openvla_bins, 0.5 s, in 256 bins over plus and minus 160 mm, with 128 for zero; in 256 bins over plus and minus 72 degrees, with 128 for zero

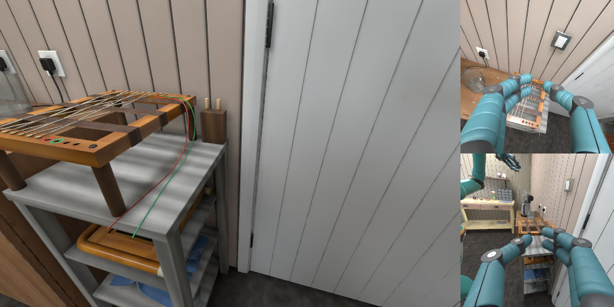R 239 -162 89, -88 -18 44, 46 -55 70, 14, tips 0 -16 145, 12 15 146, -12 15 146. L -330 -409 102, 20 1 98, 97 -14 -19, 16, tips 0 17 145, 12 -16 147, -12 -16 147. Base. Head 12 30. Camera 279, 0 -87 -50

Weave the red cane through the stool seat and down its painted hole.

128 128 128 128 128 128 29 128 128 128 128 128 128 128 128 128 128 128 128 128 128 128 32 128 128 128 128 128 128 128 128 128 160 182 133 128 128
